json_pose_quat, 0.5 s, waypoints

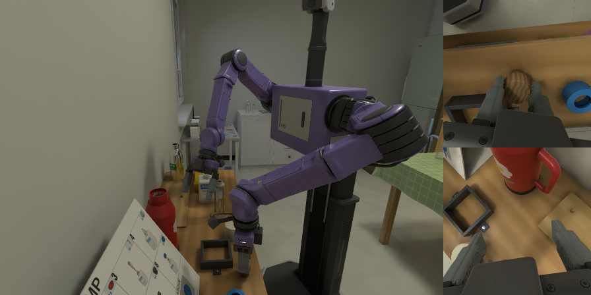R 528 25 151, 40 34 -85, 64 -77 0, 94. L 456 276 45, 0 0 -100, 53 85 0, 36. Base. Camera 694 763 564, -32 -90 -31, -94 34 -1
{"right": {"position": [0.528, 0.025, 0.151], "rotation": [0.095, -0.904, -0.327, -0.258], "gripper": 0.094}, "left": {"position": [0.456, 0.276, 0.045], "rotation": [0.000, 0.277, 0.961, 0.000], "gripper": 0.036}, "base": [0.000, 0.000, 0.000]}

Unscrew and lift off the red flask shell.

{"right": {"rotation": [0.098, -0.904, -0.327, -0.259]}, "left": {"position": [0.457, 0.277, 0.059], "rotation": [0.000, 0.276, 0.961, 0.000], "gripper": 0.060}, "base": [0.000, 0.000, -0.001]}
